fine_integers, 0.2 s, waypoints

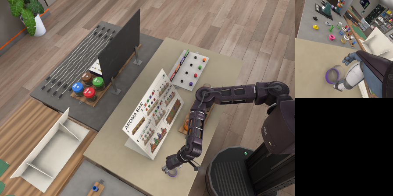R 561 64 66, 0 0 -100, 98 22 0, 59, tips 13 4 104, 19 75 105, 5 75 105, -9 34 56, -18 33 50. Base. Camera 619 363 1201, 3 -55 -83, -100 6 -8
56118,6403,6640,19627,24529,33,5865,1262,395,10410,1944,7511,10510,500,7530,10502,-870,3386,5586,-1815,3258,5020,0,0,0

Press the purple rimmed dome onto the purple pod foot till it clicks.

56181,6416,4583,19627,24528,20,4333,1262,1195,10410,1944,7111,10510,500,7230,10502,-870,3386,5486,-1715,3258,5020,-10,7,1
